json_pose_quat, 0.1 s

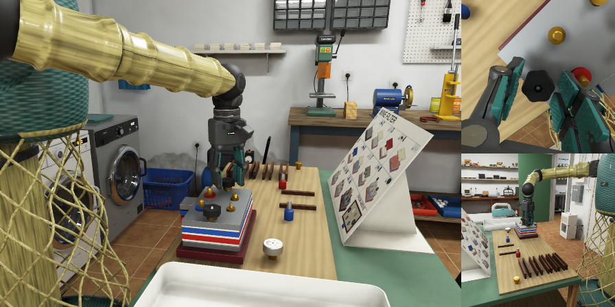R 676 -183 988, 1 -1 -100, -87 -48 0, 44. Base. Camera 793 -949 1266, -14 95 -27, 99 14 0
{"arm": {"position": [0.676, -0.183, 0.988], "rotation": [0.002, 0.861, -0.508, 0.006], "gripper": 0.044}, "base": [0.000, 0.000, 0.000]}

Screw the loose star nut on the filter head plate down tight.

{"arm": {"position": [0.676, -0.183, 0.989], "rotation": [0.004, 0.952, -0.305, 0.006]}}
